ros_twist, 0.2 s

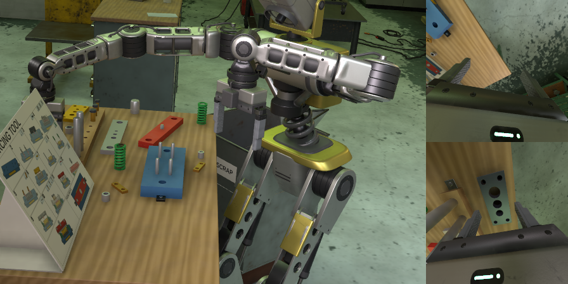R 564 -437 63, 0 0 -100, 73 -68 0, 74. L 447 195 265, 0 0 -100, 0 100 0, 110. Base. Camera 1494 1148 833, -66 -65 -38, -72 69 7

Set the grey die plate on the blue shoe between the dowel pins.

right_twist: {linear: {x: 0.002, y: 0.001, z: -0.055}, angular: {x: 0.00, y: 0.00, z: 0.00}}
right_gripper: {position: 0.074}
left_twist: {linear: {x: 0.000, y: 0.000, z: 0.000}, angular: {x: 0.00, y: 0.00, z: 0.00}}
left_gripper: {position: 0.110}
cmd_vel: {linear: {x: 0.000, y: 0.000}, angular: {z: 0.00}}
